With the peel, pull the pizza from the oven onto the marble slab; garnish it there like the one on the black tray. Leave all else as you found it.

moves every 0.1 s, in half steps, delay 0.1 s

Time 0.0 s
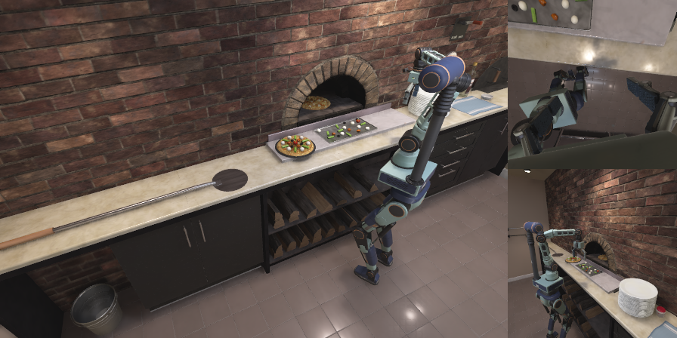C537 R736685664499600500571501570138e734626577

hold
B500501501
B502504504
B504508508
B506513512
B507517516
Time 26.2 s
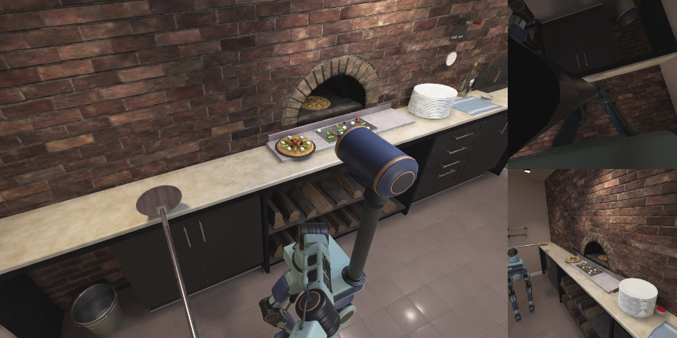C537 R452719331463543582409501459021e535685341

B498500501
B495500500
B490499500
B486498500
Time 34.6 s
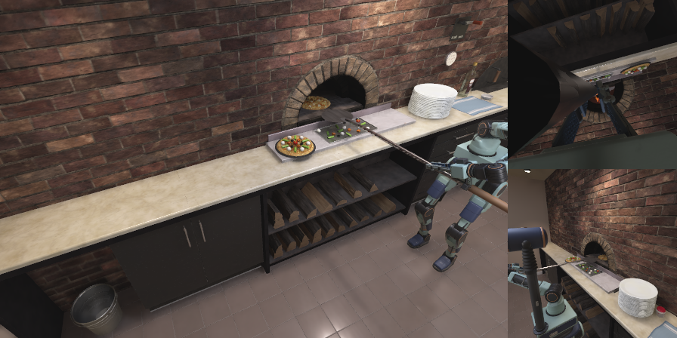C537 R714718539464544582409500460021e814677528

R486494521498502500500e491492506
R489494518500500500500e495492505
R495494515500500500500e499492504
R497496513500500500500e498494502
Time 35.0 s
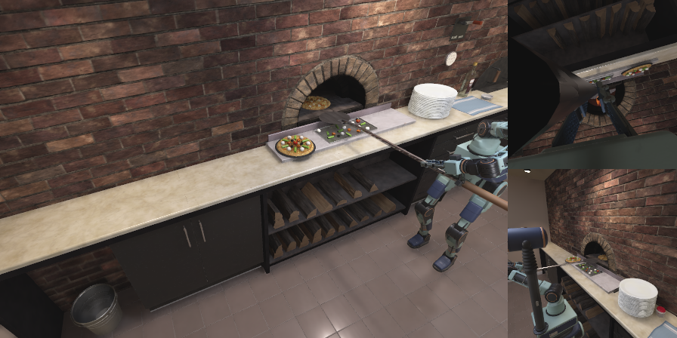C537 R711717543465548581408500460021e812674530

R498496511498502500500e499494504
R499494506498502498500e498498502
hold
hold
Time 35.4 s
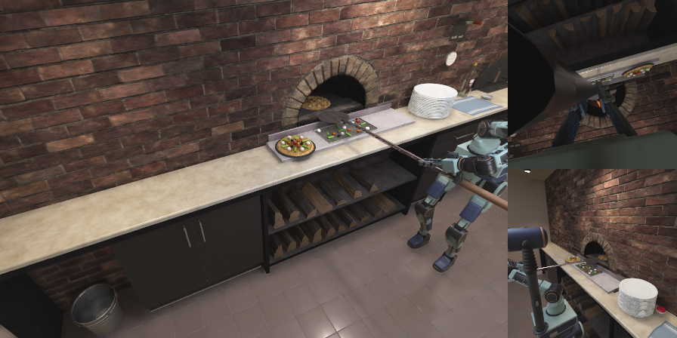C537 R711717545466550580408500461021e812673530

hold
R495496517
R486496542
R477494566
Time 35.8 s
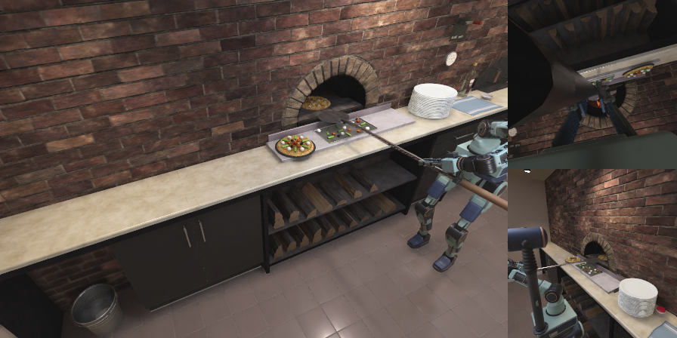C537 R710718547466550580408500461021e812672531

R472492581e497478515
R468494592e491480516
R465494599e485482517
R460494604e477484519
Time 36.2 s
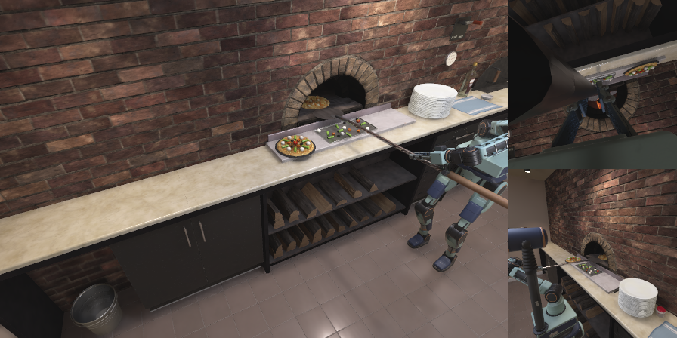C537 R703718565465550579408500460021e810667535

R458494604e469488520
R459496600e466492521
R459496598e462494522
R457494601e458494523
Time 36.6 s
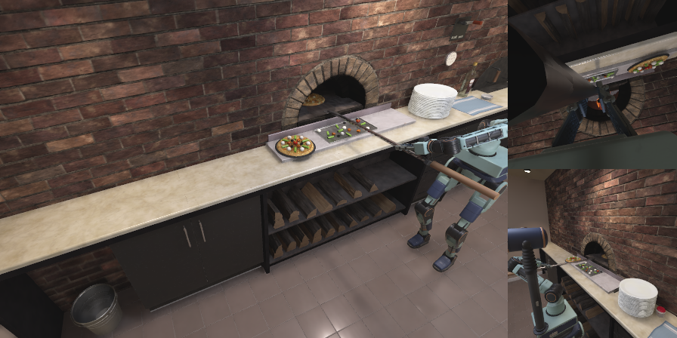C537 R694717588466550580408500460021e803664540

R457494601e456496525
R459494600e453498530
R458496596e453500532
R464494583e459502527
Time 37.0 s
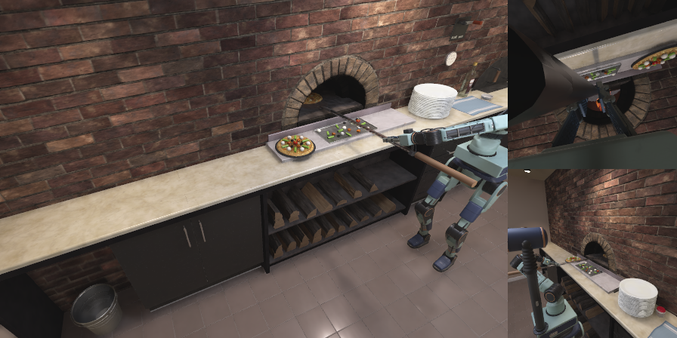C537 R684718610466550580408500461021e793662547

R472494565e466504521
R484494540e478504515
R492496522e487506507
R498494509e494504501
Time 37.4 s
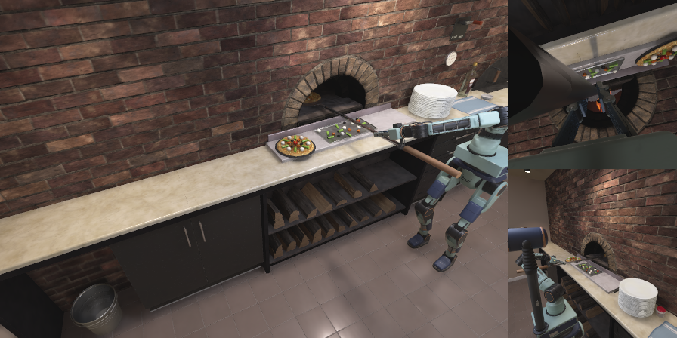C537 R679717623466550580408500461021e787663551

Re498504498
hold
hold
hold
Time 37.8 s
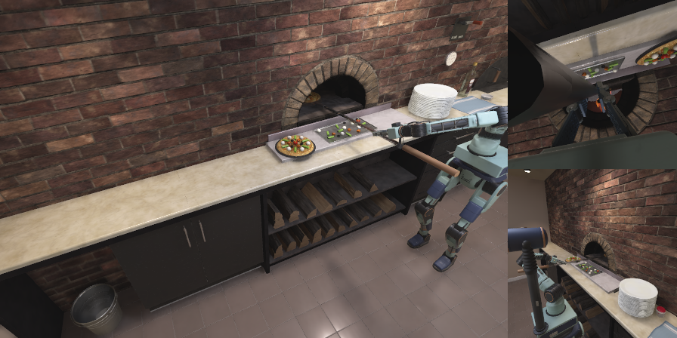C537 R679717624466550580408500461021e787663551

hold
hold
R504494497
hold
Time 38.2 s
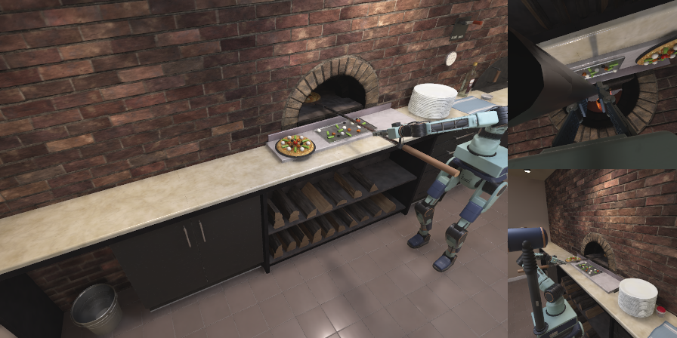C537 R679717624466550580408500461021e787663551

hold
hold
R494496520e489504506
R482496542e475504517
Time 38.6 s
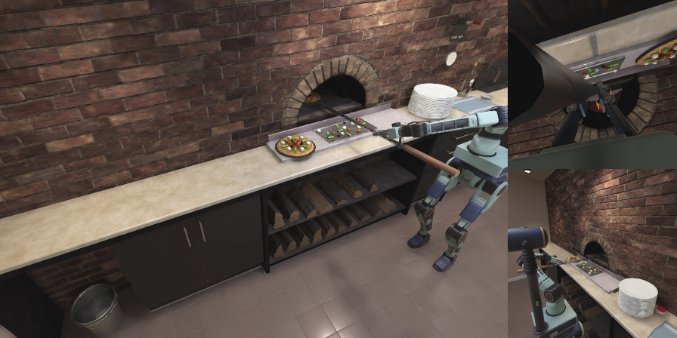C537 R679717624466550580408500461021e786663552

R470494573e462504532
R461494592e451508543
R461494600e449510549
R459496598e446514554
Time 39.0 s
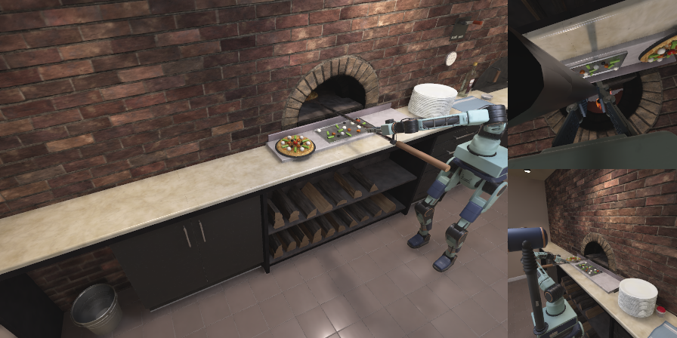C537 R672717640466550580408500461021e777664561

R458502596e446520554
R462510593504500501500e448530547
R468534582509500504500e451548530
R471554569512500508500e454566513
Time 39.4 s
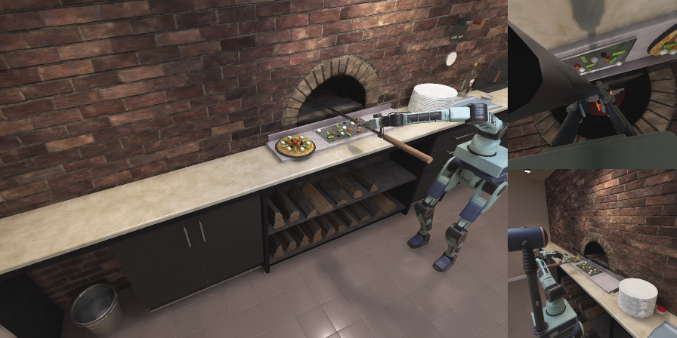C537 R663720661466549580408500461021e765670572

R474552560511500506500e458566515
R475532558509500504500e464550526
R482512551e475530528
R489502535e484516522
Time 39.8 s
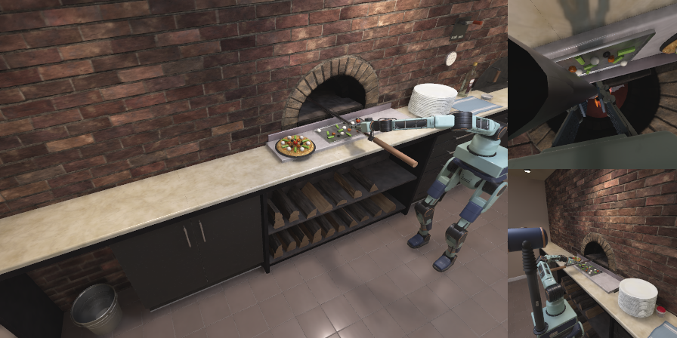C537 R657730674465542583408500461021e758680577

R495498517e492508512
Re496504503
hold
hold
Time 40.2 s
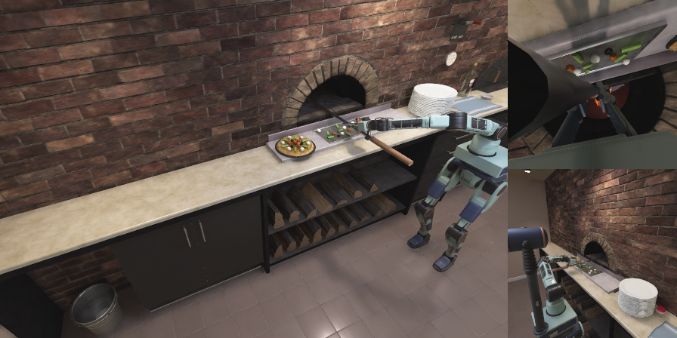C537 R656731678464542583408500461021e757681579

R500496498
R500500498
R502504498
R502508500
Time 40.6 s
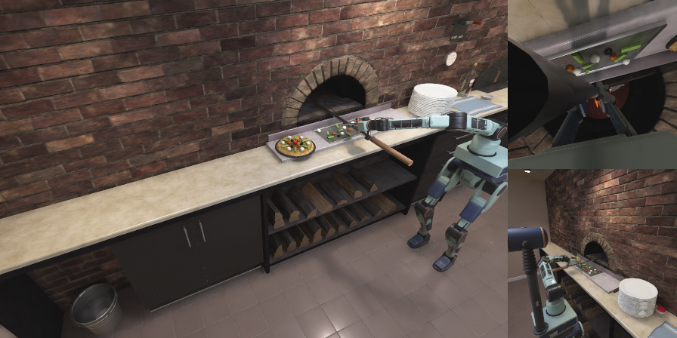C537 R656731678465542584408500461021e756682579

R502508500502500500500
R502508500
R502496500502500502500
R502496498500500500500
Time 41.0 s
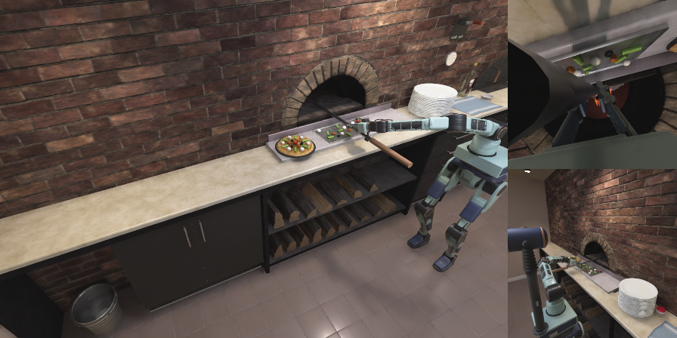C537 R656732678464541584408500461021e756683578

hold
hold
hold
hold
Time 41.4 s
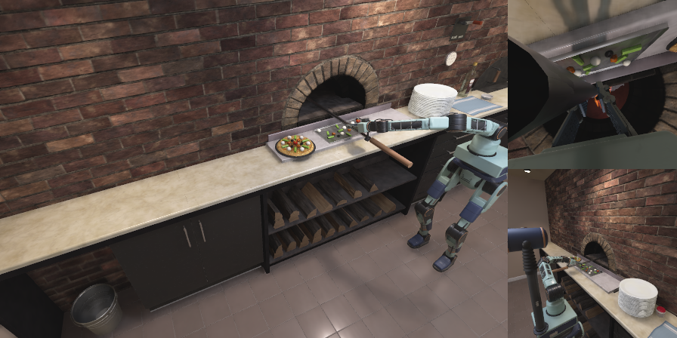C537 R656732678464541584408500461021e756683578

R500500500500500500517
hold
R502500498500500498500
hold
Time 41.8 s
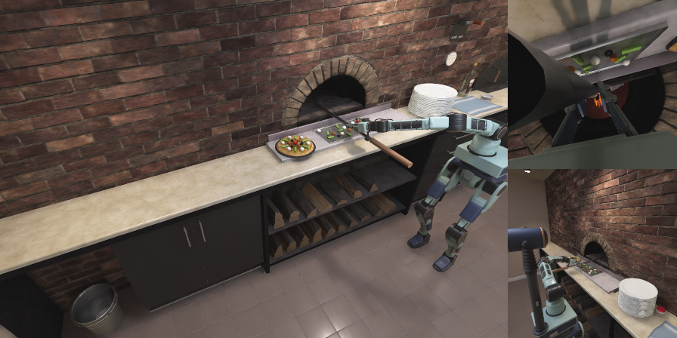C537 R656732678464541584408500461037e756683579

R500502500
R496502511497498507500
R492500522493496514500
R489498535488498521500
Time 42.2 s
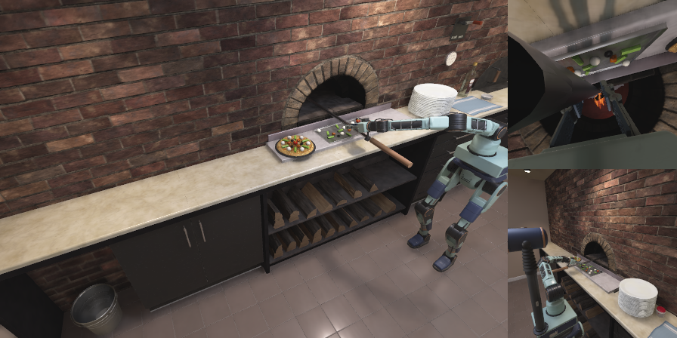C537 R655732679462542583408497460038e756682580

R482500544485498526500
R479502549483498528500
R477500549482498530500
R477500548482498530500
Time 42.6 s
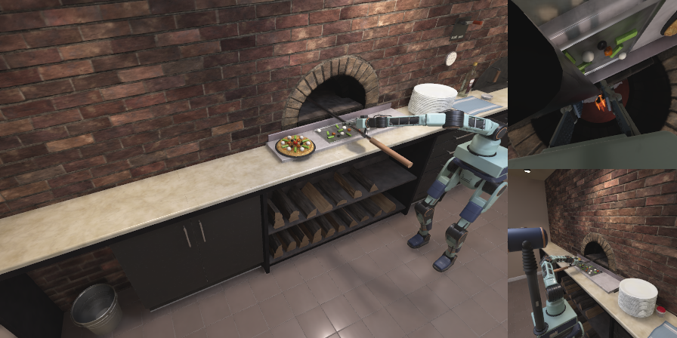C537 R651732689453542577412474461038e754680588

R477502548482498530500
R477502548484498530500
R477502546484496530500
R475504546484496530500
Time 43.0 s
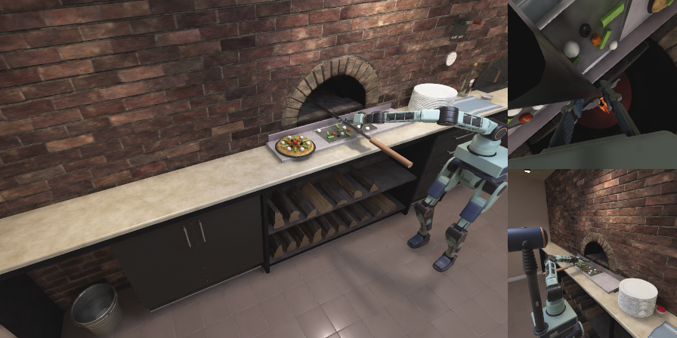C537 R646733700443540571421450464038e752681598

R475502548484496530500
R475504546484496530500
R474500544484496530500
R479500537485496526500
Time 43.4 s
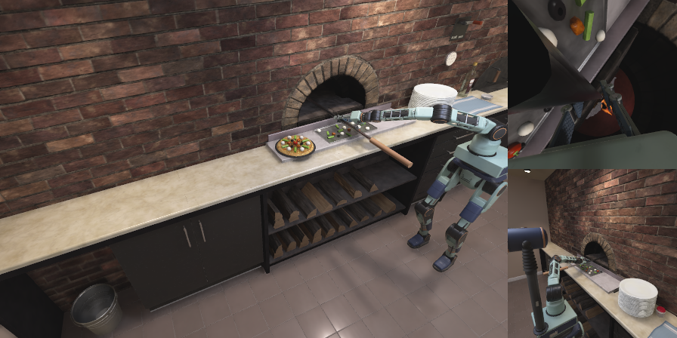C537 R641733710432534565436430470038e751684610

R484502530488498521500
R489500517494498511500
R495500505
hold
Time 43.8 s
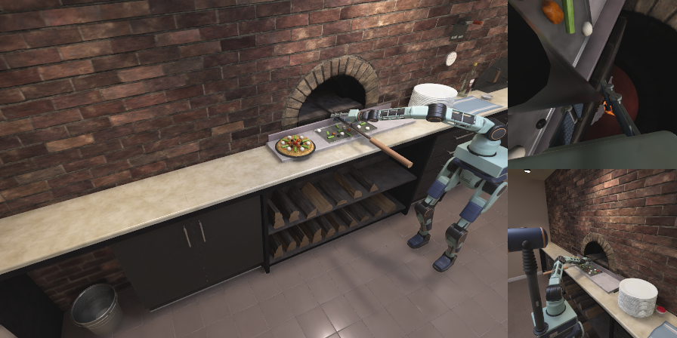C537 R637733715427530562446420474038e750685616

R502500500500500500462
hold
hold
hold
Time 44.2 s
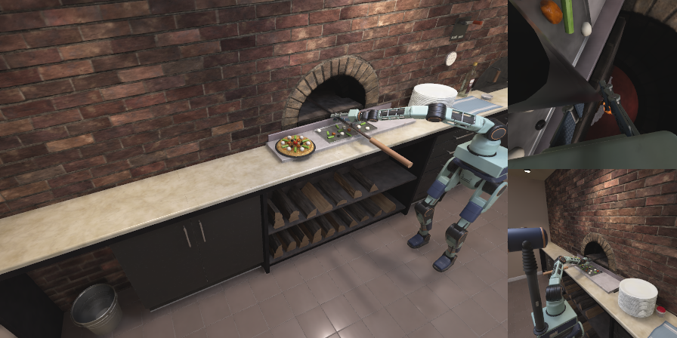C537 R638733715427530562446420474023e750685616

hold
hold
hold
hold
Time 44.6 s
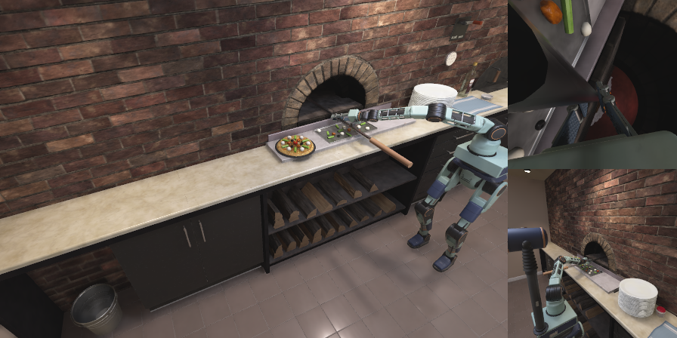C537 R638733715427529562446420474020e750685616

hold
hold
hold
R500502500
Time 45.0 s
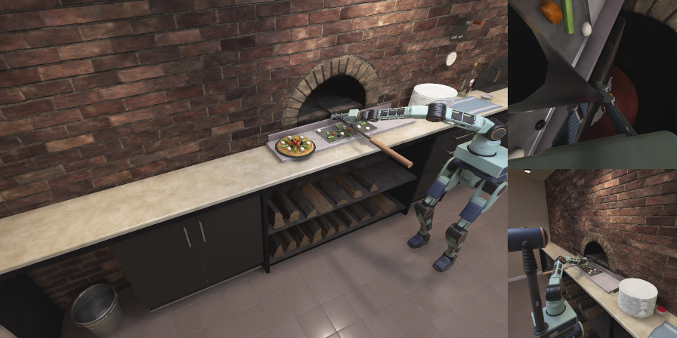C537 R638733715427529562446420474020e750685616

hold
hold
R497498484502502500500
R497494464502504500500
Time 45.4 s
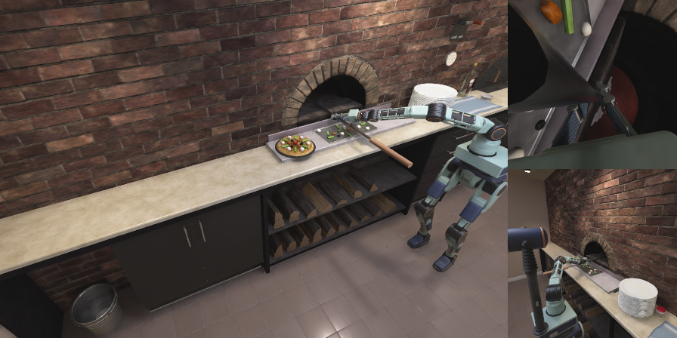C537 R638733715427529562446420474020e750686614

R510492437502504502500
R529488421
R550486416
R565484417502500502500
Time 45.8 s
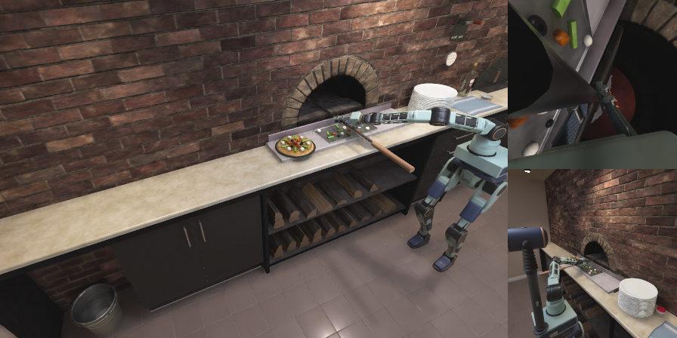C537 R642734702429529564445420475020e752684595

R571482418e537460403
R573482418
R574482420
R572486420
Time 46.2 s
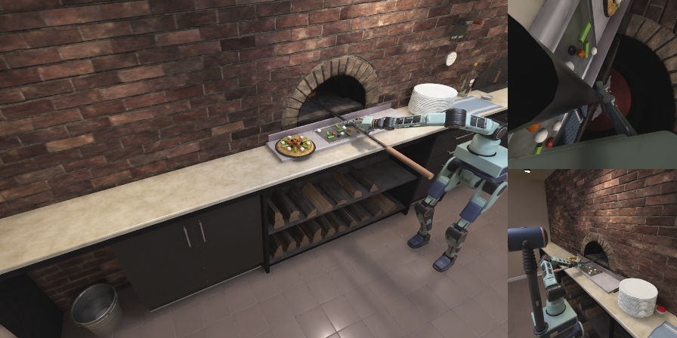C537 R657733684428528564446420474020e760676575

R572486420
R573486418
R574484420502502500500
R574486420
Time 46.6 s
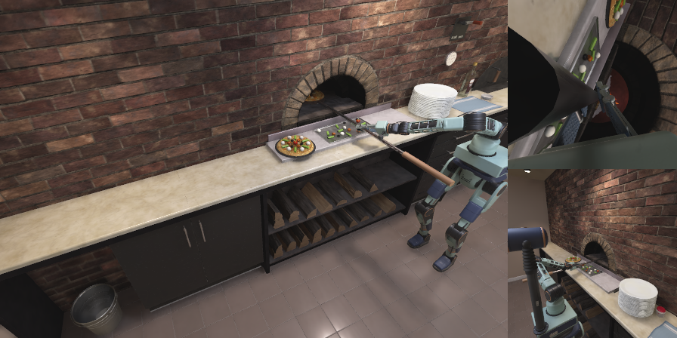C537 R673733667429529564445420475020e773674556

R572486420
R571486418
R568486423503498504500
R560486433e580512441
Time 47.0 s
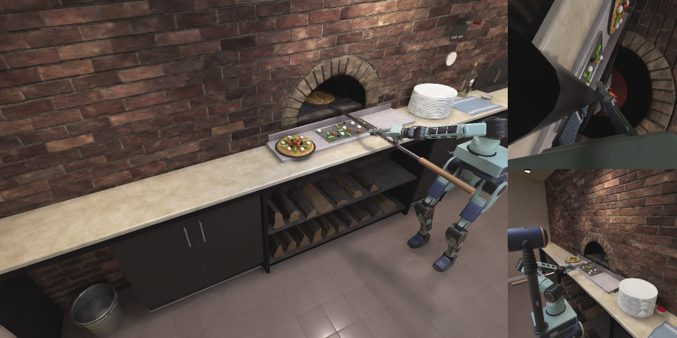C537 R688733649429529565445420475020e790675540

R545488450e565512456
R530488465e547514468
R515488483e525514481
Re510510490
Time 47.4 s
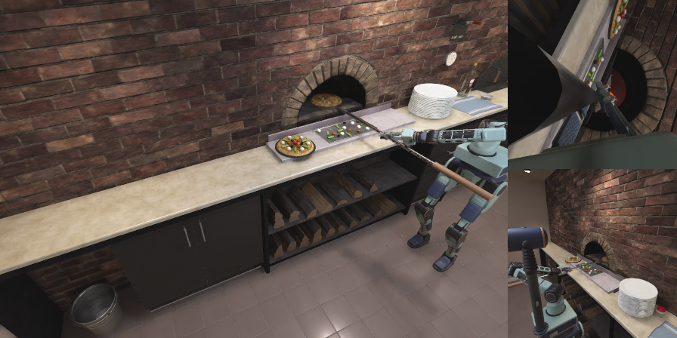C537 R697733639429529564445420475020e800675534

R502492500
hold
R503494495
R509492482
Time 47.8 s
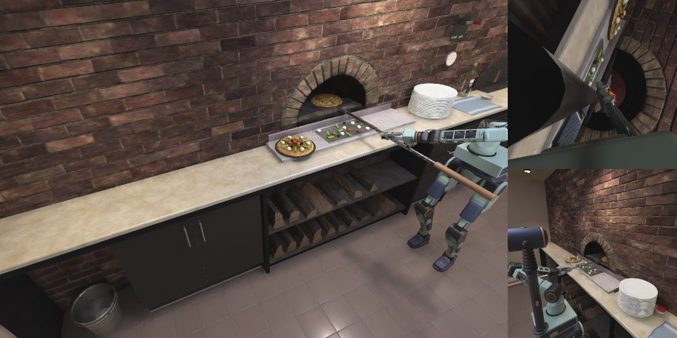C537 R697733639429529564445420475020e801675534

R519492462505500503500
R530492437507500503500
R537488419
R541488408509498504500
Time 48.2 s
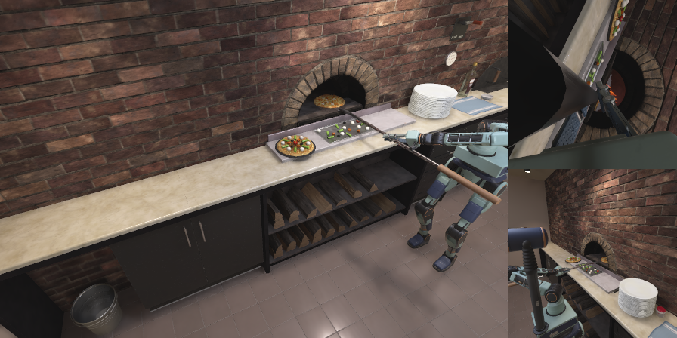C537 R701732629430529565444420476020e815683526

R544492403511498506500
R545492401
R545490401511498506500e616626478
R544490403514498507500e608628490
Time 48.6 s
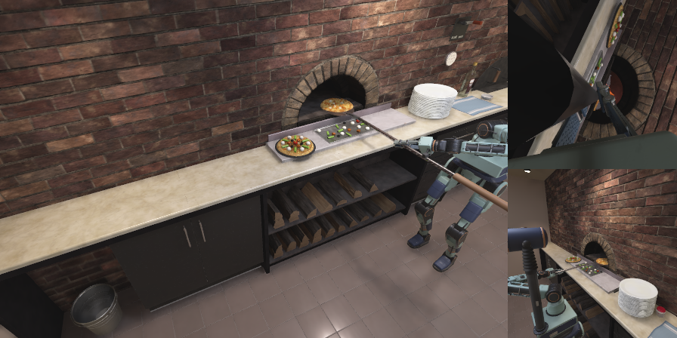C537 R711732607430529565445420476020e839699519

R543490399
R539488400515496505500
R535490399515496505500e566592515
R529490400513496505500e550584516
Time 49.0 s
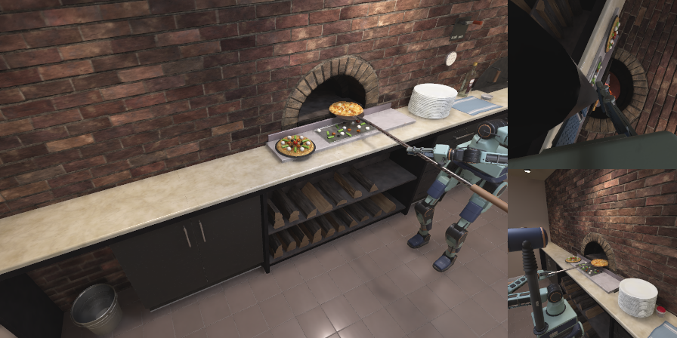C537 R720731585431528567445420476021e856715520

R526490397513496505500e542568516
R528488398511498504500e527546513
R536490405511502502500
R558488433511506502500
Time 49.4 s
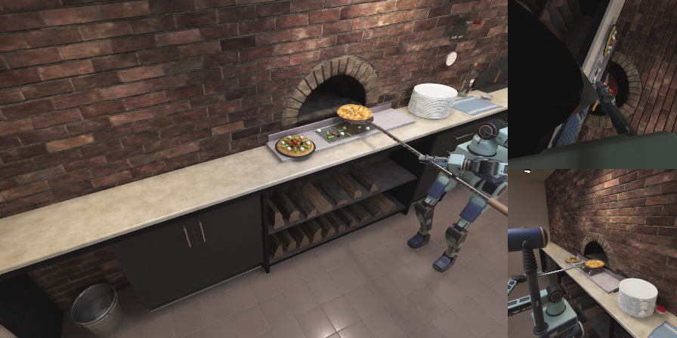C537 R726731562433527569445420477021e861722522

R578488474509512502500
R591484524509516502500e553524522
R588486562509518502500e554522524
R581490577509520502500e548522523
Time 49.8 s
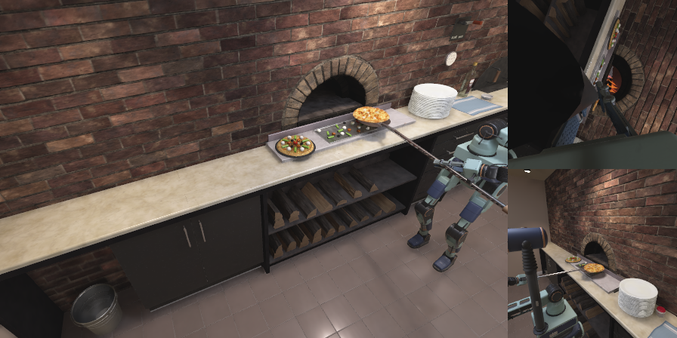C537 R742730558440529574442420485021e872723526

R572494575510522500500e532522518
R551510561510518500500e517528513
R526526550508512500500e508530509
R506532538508504500500e501530506
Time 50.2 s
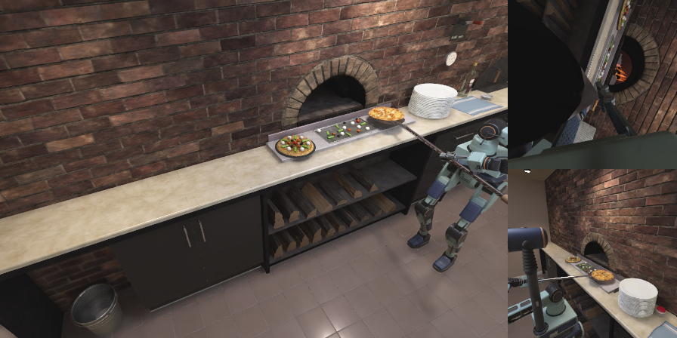C537 R755733572450533580441420496021e877724528

R495524527508498498500
R497510515508498498500
R501500506506500499500
R504492501502502500500
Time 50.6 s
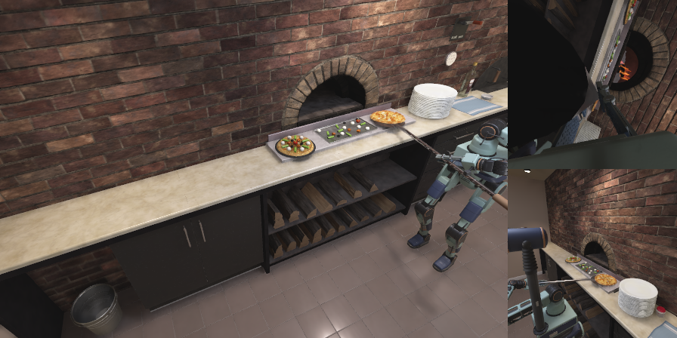C537 R755738576450534579440420497021e878725529

hold
R502494500502502500500
R502494500498502498500
R502494500496500499500
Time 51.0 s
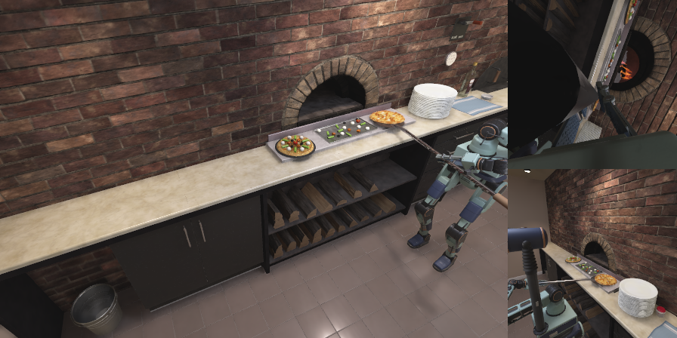C537 R755738577451536579440420499021e877723528

hold
R502494500498500500500
hold
hold
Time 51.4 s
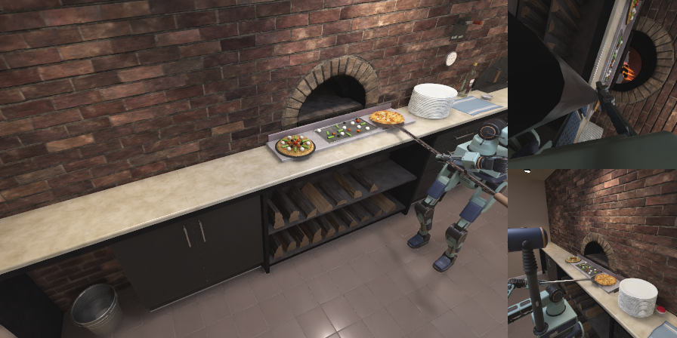C537 R755737577451538578440420501020e877722528

hold
R500494500500502510507
R500494500498504521500
R502492498498504529500
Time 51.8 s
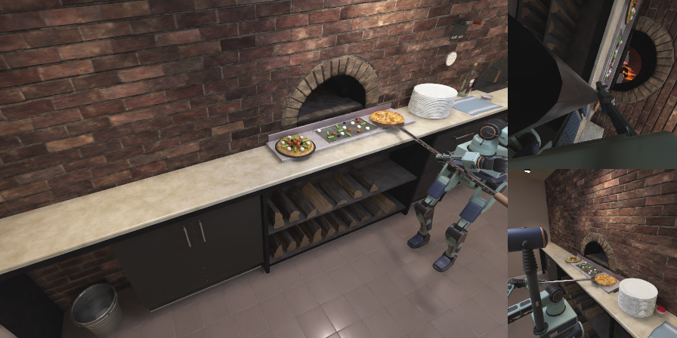C537 R755737576450536579444417502021e878725529

R502492498499506533500e509550514
R500492498499506533500e509538513
R500494498497506533500e511530512
R500494498497506533500e504526509
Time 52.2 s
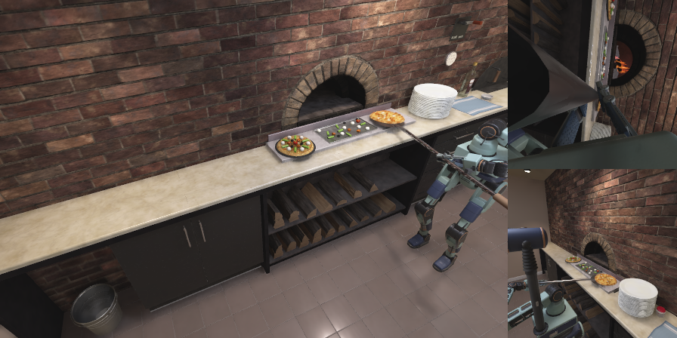C537 R754737576446525580465406506021e880734532

R502494500499506533500e504526509
R502494500499506535500e502526510
R502494500497506533500e500526508
R500498498495506534500e497526507
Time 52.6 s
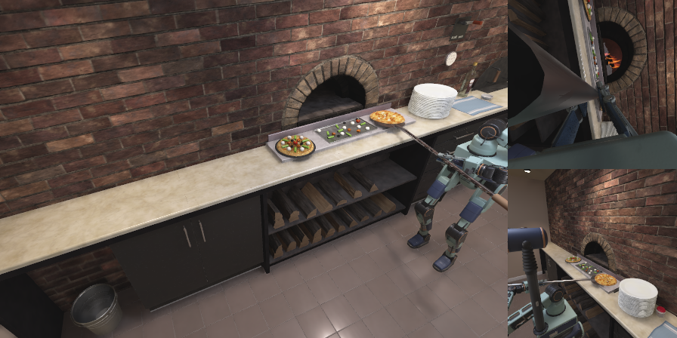C537 R755736576445513582491401509022e880740534

R500496498495506534500e493522504
R502496500495506534500e491522504
R502496500495506534500e488520502
R502498500495506534500e485516499
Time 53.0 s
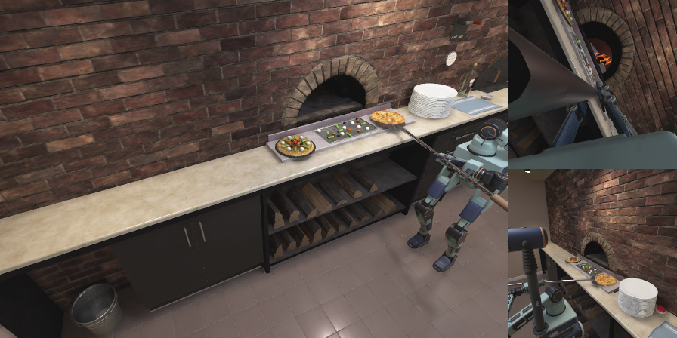C537 R755736575446501584516402512022e878745535

R500498500493506534500e483512495
R500498500493506534500e480510494
R500492500490506531490e483496489
R501464504487504515500e495446475
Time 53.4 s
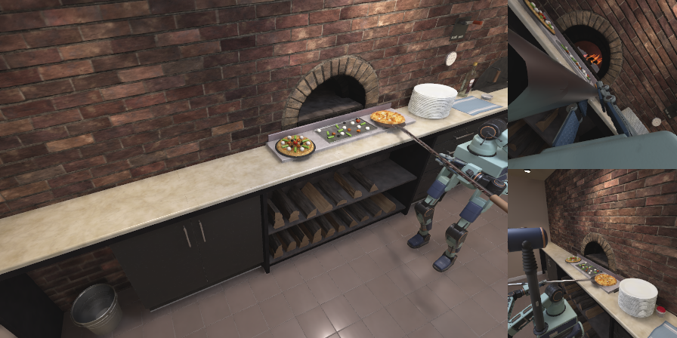C537 R754737575451491587541410513022e874748534

R500434510484500499500e509390463
R500410512480498492500e514362467
R501404504480498492500e512376479
R504420471482496493500e506410491
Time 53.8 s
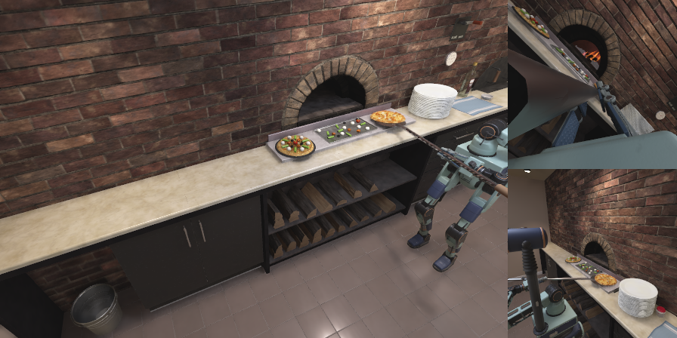C537 R754722577452499588541411522022e875724528

R509448435487496495500e501442496
R511474406e497466496
R512490400e489484494
R511498396494496501500e489490494
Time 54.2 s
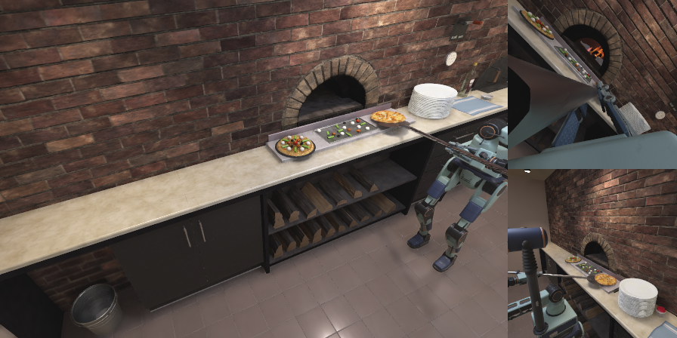C537 R756712562452506588538411526022e873717526

R513500393e482488491
R511500396
R511498396492496502500
R514498397493498506500
